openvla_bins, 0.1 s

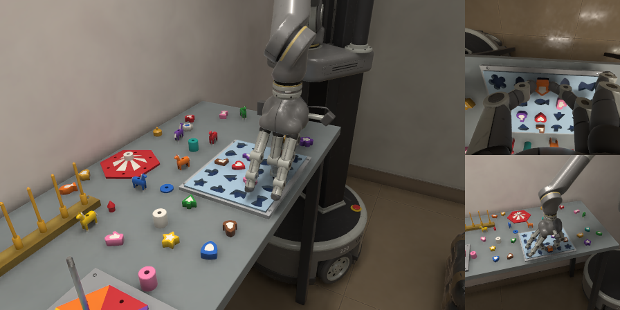R 117 27 830, 2 87 49, -49 44 -76, 22, tips 0 -24 176, 30 111 168, 0 22 178, -30 111 167. Base. Camera 1278, -2 -87 -49

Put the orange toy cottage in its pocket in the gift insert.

128 129 128 128 128 128 12 128 128 128 128 128 128 128 128 128 128 128 128 128 128 128
